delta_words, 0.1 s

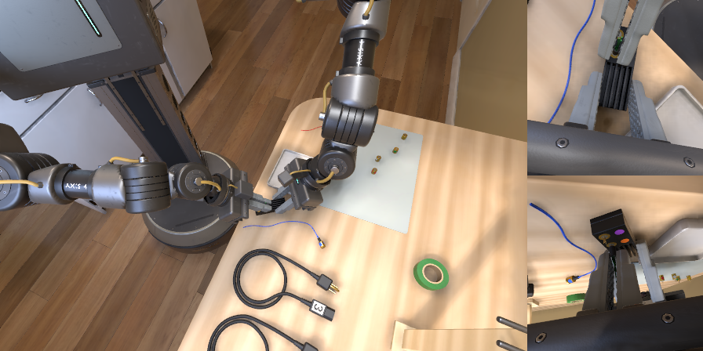R -42 598 264, 67 74 6, -6 -2 100, 5. L -8 619 277, -58 81 -11, -19 0 98, 27. Camera 636, -7 86 50, 100 8 0

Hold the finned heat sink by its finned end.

R right 1 down 3 near 1 tipright 1 close 5 L right 0 tipaway 0 close 27
